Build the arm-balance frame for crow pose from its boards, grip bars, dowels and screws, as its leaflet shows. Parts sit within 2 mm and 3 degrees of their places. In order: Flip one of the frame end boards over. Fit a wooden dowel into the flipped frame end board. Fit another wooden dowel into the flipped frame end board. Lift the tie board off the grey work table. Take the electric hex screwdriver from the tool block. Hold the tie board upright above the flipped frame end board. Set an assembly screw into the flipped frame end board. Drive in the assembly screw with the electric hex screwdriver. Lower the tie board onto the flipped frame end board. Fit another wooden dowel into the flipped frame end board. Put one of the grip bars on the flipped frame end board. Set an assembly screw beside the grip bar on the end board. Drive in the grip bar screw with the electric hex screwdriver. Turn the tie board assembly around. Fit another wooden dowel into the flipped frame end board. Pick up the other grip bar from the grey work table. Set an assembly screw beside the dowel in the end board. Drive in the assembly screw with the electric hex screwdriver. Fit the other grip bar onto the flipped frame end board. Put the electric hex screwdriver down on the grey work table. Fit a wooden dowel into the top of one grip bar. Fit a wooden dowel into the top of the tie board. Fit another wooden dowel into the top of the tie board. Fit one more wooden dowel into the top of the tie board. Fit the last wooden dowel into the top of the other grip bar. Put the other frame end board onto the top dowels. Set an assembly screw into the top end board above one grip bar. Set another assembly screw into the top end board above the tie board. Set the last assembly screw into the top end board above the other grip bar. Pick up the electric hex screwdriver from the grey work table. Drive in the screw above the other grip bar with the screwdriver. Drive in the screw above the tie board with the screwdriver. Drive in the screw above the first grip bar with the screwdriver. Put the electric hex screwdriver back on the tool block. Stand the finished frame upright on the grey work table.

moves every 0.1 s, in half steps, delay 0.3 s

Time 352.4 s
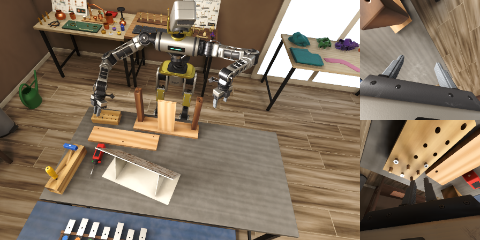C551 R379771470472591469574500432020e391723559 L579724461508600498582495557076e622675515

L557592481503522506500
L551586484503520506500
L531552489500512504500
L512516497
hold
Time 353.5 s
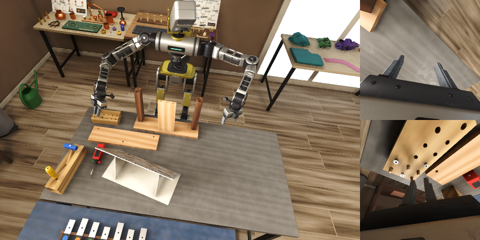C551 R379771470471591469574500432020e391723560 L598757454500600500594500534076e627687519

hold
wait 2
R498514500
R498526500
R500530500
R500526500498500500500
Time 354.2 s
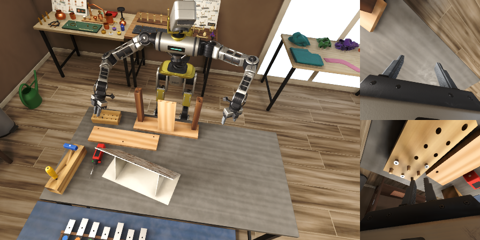C551 R379772471471591469574500432020e391723560 L598757454500600500594500534076e627687519

R500516500
hold
hold
R502500500500500500480
hold
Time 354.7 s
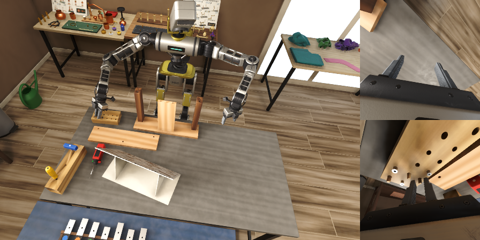C551 R378778471471591469573500432020e392725560 L598757454500600500594500534076e627687519

hold
hold
R500496500
R500478500
R498458500
R500444500
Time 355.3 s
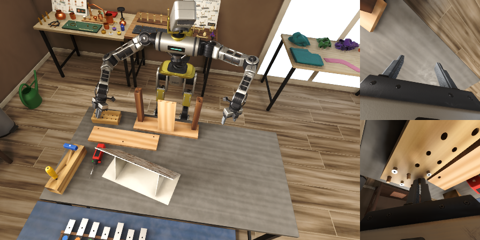C551 R379778471471590469573500432006e392725560 L598757454500600500594500534076e627687519

R508434499502498500500
R526426500502492500500
R546422500502484500500
R560422499504480498500
R568420498504478498500
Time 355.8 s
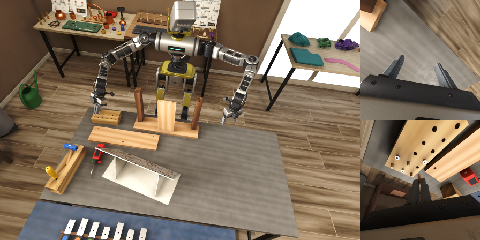C551 R380765471472591469574500433006e391722560 L598757454500600500594500534076e627687519

R574418498504476498500
R574418498506474497500
R574418498506474497500
R574418498504476500500
R574418500504476500500e510458453
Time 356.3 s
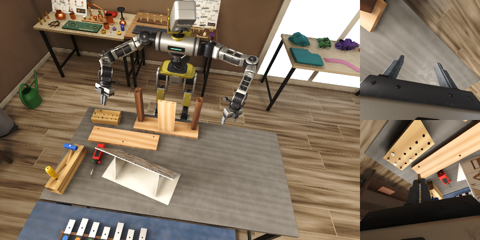C551 R398742470480592466586501450006e390717555 L598757454500600500594500534076e627687519

R574418500504476498500e504440459
R574420500504476498500e505428461
R578426497504476498500e511428461 Le498494496
R582434497504476498500e515434465
R586446496502476498500e519434466 Le500494502
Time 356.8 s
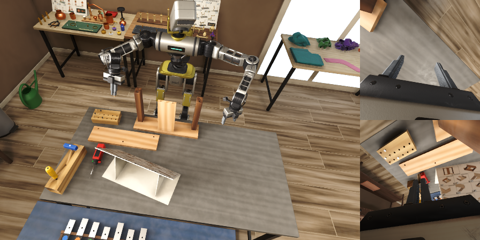C551 R418720470489593466596501471006e393708543 L598757454500600500594500534076e627687519

R592462494500476498500e521438470 Le500498502
R598472491500476498500e529442467
R603484489498474498500e537464461
R609494488498474496500e548484452 L500500500
R612500490498476496500e552492451
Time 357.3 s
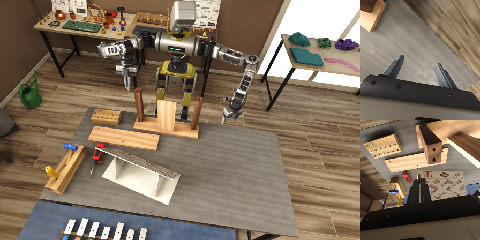C551 R442705469497594466600501494006e397689533 L598757454500600500594500534076e627686518

R612498490496476498500
R612498490496476498500
R611500488496476498500
R611500488498476498500
R610498490498476498500
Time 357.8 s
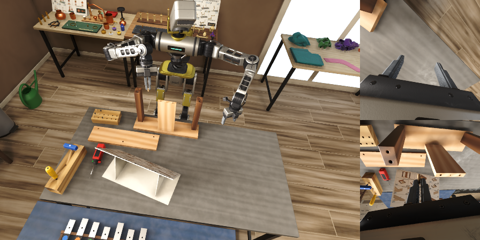C551 R472703466507593465598500517006e411683521 L598757454500600500594500534076e627686518

R610498490496476498500
R612498490496474498500
R612498490496474498500e582486479
R612500490496476498500e583486485
R612500490496476498500e584490491
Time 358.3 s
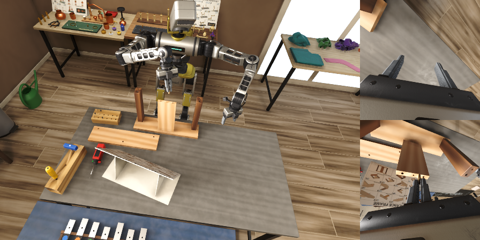C551 R502703463516592465592499539006e431681510 L598757454500600500594500534076e627686518

R610498490496476498500
R608498491496476498500
R602504491498478496500
R570524494498484498500
R536540497498492498500
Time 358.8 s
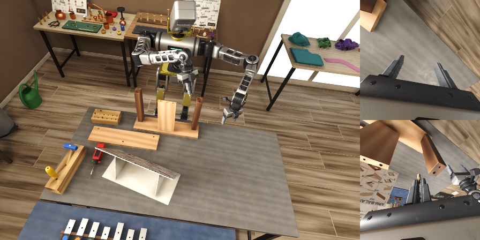C551 R533703460524591467580500560006e455678506 L598757454500600500594500534076e627686518

R512530497
hold
hold
hold
hold
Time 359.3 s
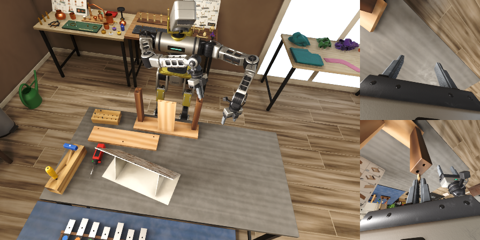C551 R546709459529590469574500567006e468681506 L598757454500600500594500534076e627686518

hold
R498510498
R498518498
R498518498
R500516500
R500518502
R500518500
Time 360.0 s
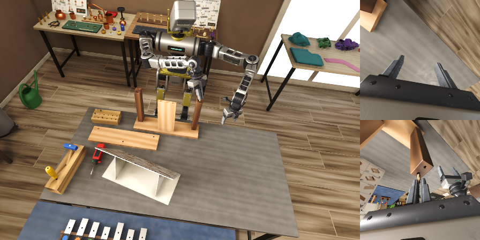C551 R546711459529590469574500567006e468682506 L598757454500600500594500534076e627686518

R500516500
hold
hold
R500514498502500502515 L500500498500500500460
L500500498500500500460
R500506498 L500500500500500500460
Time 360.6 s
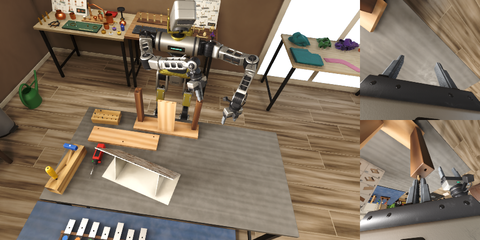C551 R546713459529590468574500567006e467684506 L598757454500600500594500534076e627686518

L500500500500500500464
L500500500
L500500500
R500486500 L488480501500504500500
R500462500 L468444501500510500500
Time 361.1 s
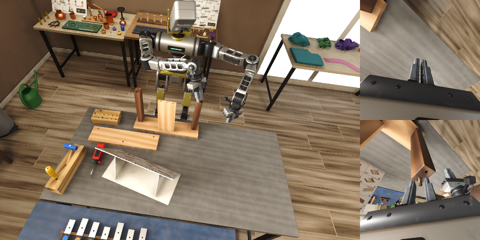C551 R546715459529591469574500567021e467685506 L598757454500600500594500534000e627686518

R500454502 L454416502500516500500
R500470502 L450410502500518500500
R476486502502502500500e478488498 L450412502500518500500
R432498508504508502500e433498494 L450412502500516500500
R399500511506512501500 L448410503500516500500
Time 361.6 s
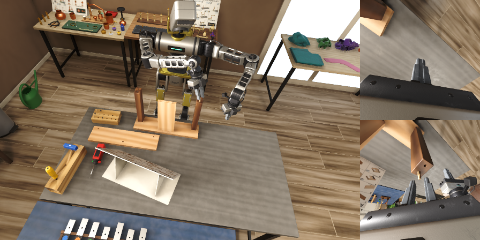C551 R546709459529591469574500567021e468681506 L592746454500600500596500528000e626683518

R391502514510514501500 L448410503500518500500
R393502513510514501500 L448416503500518500500
R393504515508512501500 L446424503502516500500
R391502514508512501500 L438436505502516500500e462462475
R391502514510514503500 L426452508500518500500e460462477
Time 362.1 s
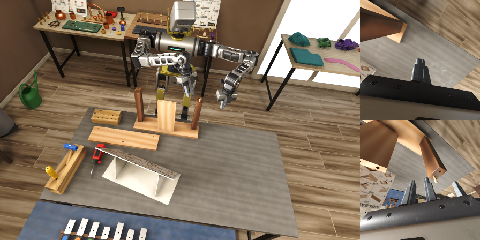C551 R527707461526592471579497561021e452681505 L578721455500600499599500512000e621675513

R393502513510514503500 L417472511500518500500
R393502515510514501500 L407488514500516500500
R393502513510514501500e423506537 L413506514500514500500
R393502513508512503500 L435522512500512500500
R393502513508512503500 L462524507
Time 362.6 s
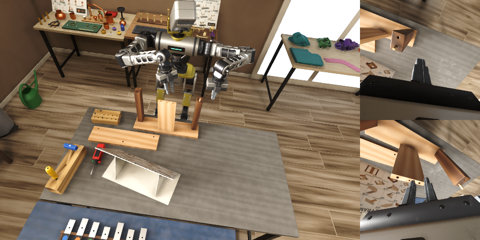C551 R498707465521594475586494551021e428685510 L560706457500600500600500495000e610666507

R395502513508514503500 L484512501
R393502515508514503500e442502547 L496502500
R395500515508512501500e442488553
R395502513508512501500e449484555
R397508513508514503500
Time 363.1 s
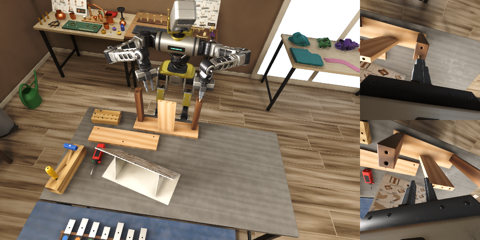C551 R468708469517597480592492539021e409687521 L545709460501600500599499487000e603665501

R401518513508514503500 L500500498500502500500
R407528510508514501500
R413544510508514503500
R418556509508514503500
R422566507506514503500
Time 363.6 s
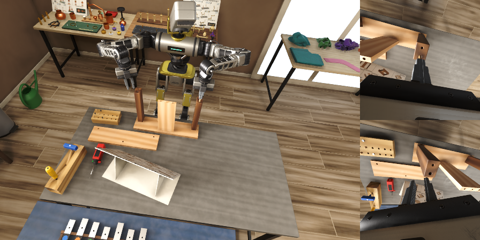C551 R440710473513598485596491526021e396687535 L545709460500600500599500487000e603666502

R426574506507514505500
R428580506507514505500
R430580506504514504500e487518529
R430580506504514504500e490516523
R428580506507514505500
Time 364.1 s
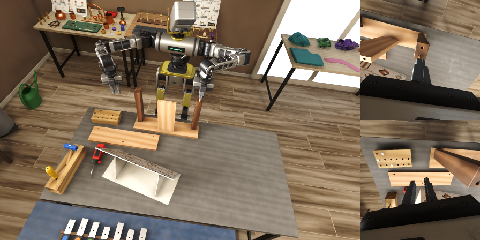C551 R418726476509599491599492513021e390693545 L545709460500600500599500486000e603666502

R430582506507514505500
R430580504504514504500
R430580506504514504500
R430580506507514505500
R438580505505512506500
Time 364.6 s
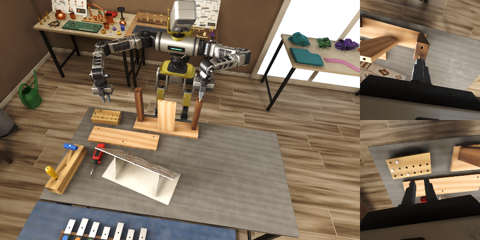C551 R398748477504600496600496499021e387699551 L545710459500600500599500486000e603665502

R454582504502508504500
R472564502502504502500
R488530501
hold
hold
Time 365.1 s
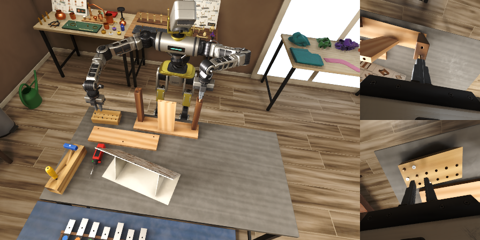C551 R381770479501600501599499488021e389706550 L545709459500600500599500486000e603665502

hold
hold
hold
R502510498498502500500 L500514502
R502520498 L500528502
R502524498 L502534500
